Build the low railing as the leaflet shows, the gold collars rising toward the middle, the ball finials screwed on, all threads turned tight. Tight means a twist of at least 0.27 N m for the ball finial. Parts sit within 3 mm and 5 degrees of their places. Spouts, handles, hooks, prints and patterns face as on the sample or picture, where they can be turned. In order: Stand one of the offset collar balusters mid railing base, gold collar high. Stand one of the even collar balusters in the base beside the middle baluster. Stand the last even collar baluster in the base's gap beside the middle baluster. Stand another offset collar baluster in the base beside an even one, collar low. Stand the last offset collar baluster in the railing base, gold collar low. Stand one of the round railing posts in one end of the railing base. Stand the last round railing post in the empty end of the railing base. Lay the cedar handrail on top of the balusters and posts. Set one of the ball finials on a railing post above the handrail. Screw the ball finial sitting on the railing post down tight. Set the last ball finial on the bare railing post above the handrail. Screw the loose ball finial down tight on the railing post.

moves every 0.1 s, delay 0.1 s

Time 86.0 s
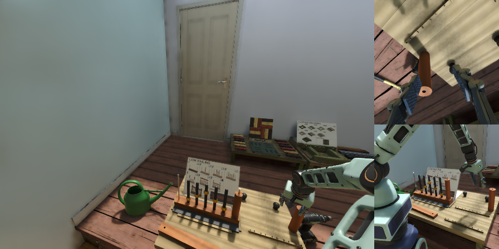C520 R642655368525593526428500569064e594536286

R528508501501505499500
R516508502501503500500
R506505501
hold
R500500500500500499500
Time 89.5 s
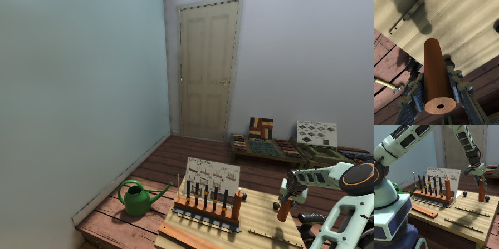C520 R642662381525593527427500569039e598547295

R453479520501495500500e480482506
R454480520501495500500
R454480519500495501500
R454480519500495501500
R453479519501495501500
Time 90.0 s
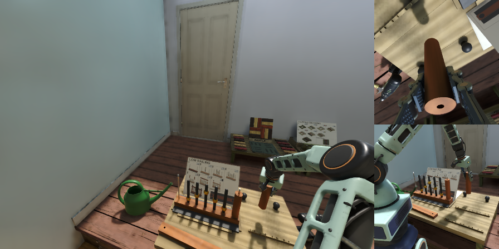C520 R617651391522593530421499562039e587537299

R453480519501495501500
R453480518501496501500e483490505
R453480517501496501500e484491504
R453479516501495500500e483491504
R452478515501495500500
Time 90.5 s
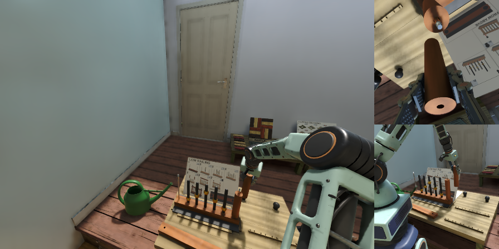C520 R592640401519592534416497555039e577531302

R452479514501495501500
R452479513501495501500
R453480512500495500500
R450479511500495500500
R450479510501495500500e485496504
